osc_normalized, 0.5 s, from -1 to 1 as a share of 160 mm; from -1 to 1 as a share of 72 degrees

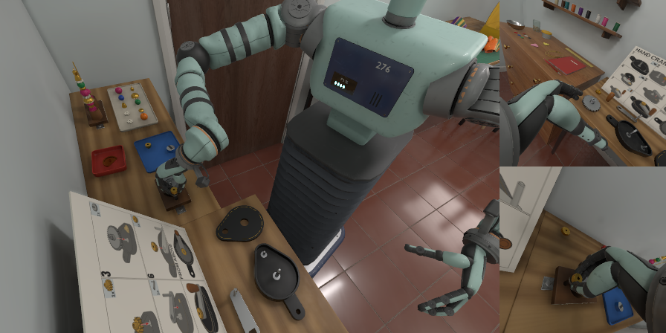R 531 -194 59, -1 1 -100, 68 -73 -1, 11, tips 12 26 104, 20 51 105, 6 48 105. L 340 323 154, 54 -71 -45, -72 -67 19, 81, tips 13 10 103, 18 -89 104, 3 -89 105. Base. Camera 682 184 601, -50 -42 -76, -71 70 8

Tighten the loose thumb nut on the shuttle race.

[-0.003, -0.001, -0.001, 0.002, -0.001, 0.450, 0.57, -0.005, -0.075, 0.015, 0.002, 0.044, 0.007, 0.005, 0.049, 0.017, 0.000, 0.000, 0.000, 0.000, 0.000, 0.000, -1.00, 0.000, 0.000, 0.000, 0.000, 0.000, 0.000, 0.000, 0.000, 0.000, 0.000, 0.000, 0.000]
